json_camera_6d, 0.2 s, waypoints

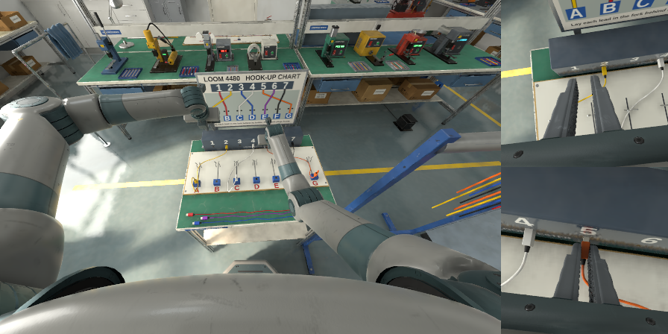R 97 -125 994, -3 10 99, 100 -6 4, 11. L -189 -184 784, -3 9 100, 100 -6 4, 19. Base. Head 0 54. Camera 1594, 0 -58 -82
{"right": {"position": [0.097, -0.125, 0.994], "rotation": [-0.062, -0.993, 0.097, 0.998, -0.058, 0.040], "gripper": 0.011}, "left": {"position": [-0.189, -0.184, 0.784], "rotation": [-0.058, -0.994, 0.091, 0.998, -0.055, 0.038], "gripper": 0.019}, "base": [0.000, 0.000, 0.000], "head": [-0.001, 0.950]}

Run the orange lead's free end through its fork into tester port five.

{"right": {"position": [0.098, -0.134, 1.000], "rotation": [-0.061, -0.994, 0.093, 0.998, -0.057, 0.039], "gripper": 0.000}, "left": {"position": [-0.189, -0.184, 0.784], "rotation": [-0.058, -0.994, 0.092, 0.998, -0.055, 0.038], "gripper": 0.019}, "base": [0.000, 0.000, 0.000], "head": [-0.002, 0.950]}
